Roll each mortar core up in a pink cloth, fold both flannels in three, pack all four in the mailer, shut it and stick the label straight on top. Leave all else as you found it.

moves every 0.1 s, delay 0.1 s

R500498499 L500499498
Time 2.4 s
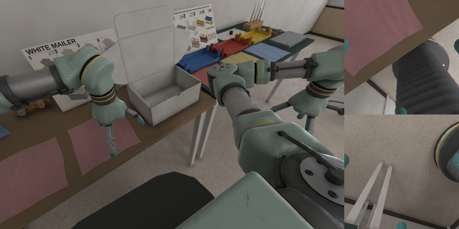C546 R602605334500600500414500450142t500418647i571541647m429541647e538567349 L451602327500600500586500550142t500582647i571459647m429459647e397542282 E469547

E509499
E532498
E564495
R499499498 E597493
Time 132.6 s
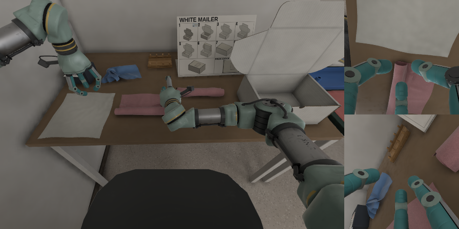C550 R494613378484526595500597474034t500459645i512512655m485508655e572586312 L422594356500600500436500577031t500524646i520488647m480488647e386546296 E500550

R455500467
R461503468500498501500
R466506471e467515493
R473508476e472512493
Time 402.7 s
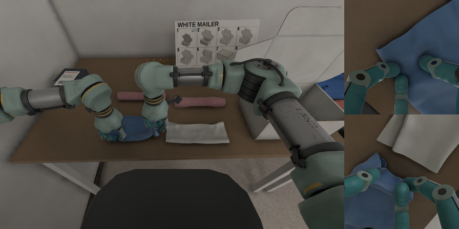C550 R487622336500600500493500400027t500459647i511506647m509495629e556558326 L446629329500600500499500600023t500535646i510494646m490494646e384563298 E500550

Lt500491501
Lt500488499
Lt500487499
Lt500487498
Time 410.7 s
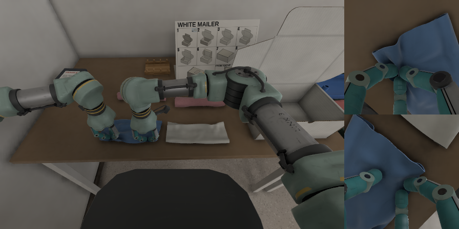C550 R477628328500600500501500400025t500462647i510506647m490506647e547563325 L440628331500600500499500600005t500505645i510492647m490491647e380561295 E500550

hold
hold
Rt500509502
Rt500508503
Rt500509502
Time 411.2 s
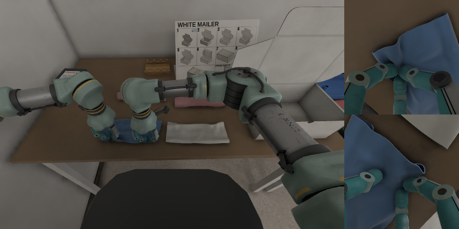C550 R477629328500600500501500400023t500464647i510506647m490506647e547563325 L440628331500600500499500600005t500505645i510492647m490491647e380561295 E500550

Rt500512500
Rt500514498
Rt500515498
Rt500515497
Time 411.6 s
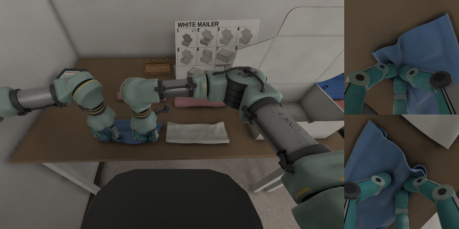C550 R477628329500600501501501400015t500477649i510506647m490506647e547563325 L440628331500600500499500600005t500505645i510492647m490491647e380561295 E500550

Rt500514496
Rt500513496
hold
Rt500508496
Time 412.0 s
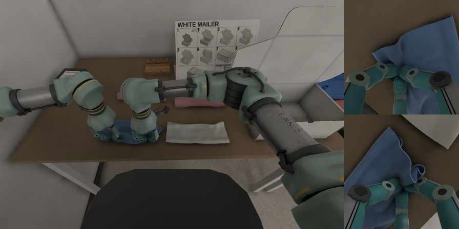C550 R477629328500600501501501400005t500491646i510507647m491506647e547563325 L440628331500600500499500600005t500505645i510492647m490491647e380561295 E500550

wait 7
R501498499 L501497499
R501495500 L500494500
R501491502 L500490501
R501486504 L500488502
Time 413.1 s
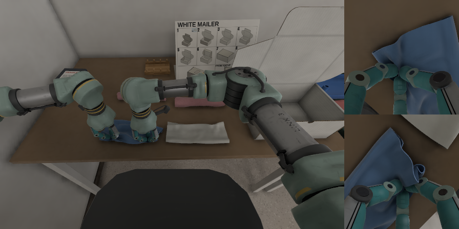C550 R477628328500600500501500400006t500493646i510508647m490508647e547563325 L440628331500600500499500600005t500505645i510492647m490491647e380561295 E500550

R501484505 L501486503
R501482505 L501485504
R501479507 L501481506
R501475509 L500477507
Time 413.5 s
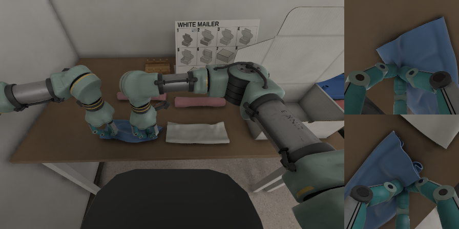C550 R477624330500600500501500400006t500493645i510508647m490508647e547560325 L440623332500600500499500600005t500505645i510492647m490492647e381558295 E500550

R501472513 L500473509
R502470514 L500470510
R502469514 L501468510
R502468512 L501467509
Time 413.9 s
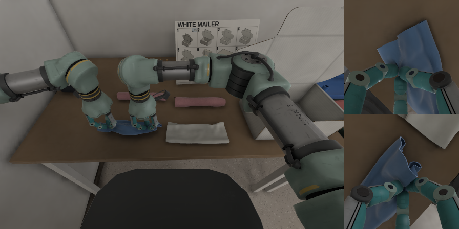C550 R477615335500600500501500400006t500494645i511508647m490508647e547553326 L440615335500600500499500600004t500505645i510492647m490492647e381554296 E500550

R501466511 L501466508
R501464508 L501464506
R501462507 L501462506
R501460505 L501460505
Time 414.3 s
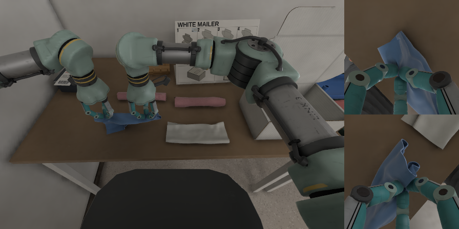C550 R477604339500600500501500400005t500494645i511508647m490508647e547545325 L440603339500600500499500600004t500505645i510492647m490492647e382547297 E500550

R501458504 L501458504
R501458503 L501458503
R501458502 L501458502
R501459501 L501459501
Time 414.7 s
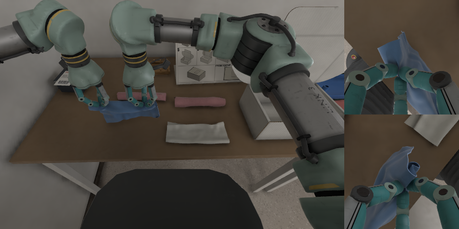C550 R477589341500600500501500400005t500494645i511508647m490508647e546535324 L440589341500600500499500600004t500505645i510492647m490492647e384539298 E500550

R501465500 L501465501
R501473500 L501473500500500501500
R501484499 L501484499
L501492499
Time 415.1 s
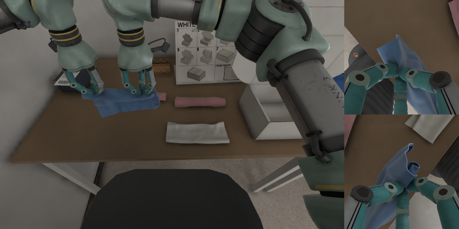C550 R477577342500600500501500400005t500494645i511508647m490508647e545526322 L439577341500600500499500600004t500505645i510492647m490492647e386531298 E500550

R501497499
hold
hold
hold
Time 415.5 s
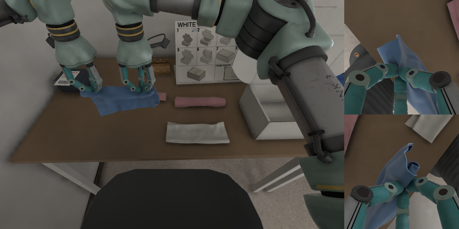C550 R477575342500600500501500400005t500494645i511508647m490508647e544525322 L439576341500600500499500600004t500505645i510492647m490492647e386530298 E500550

hold
hold
hold
hold
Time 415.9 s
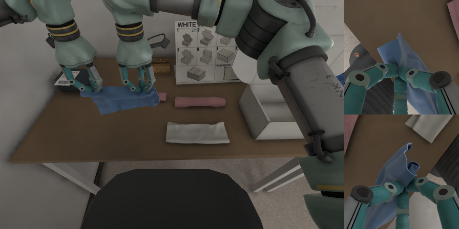C550 R477575342500600500501500400005t500494645i511508647m490508647e544525322 L439575341500600500499500600004t500505645i510492647m490492647e386530298 E500550

hold
hold
hold
hold
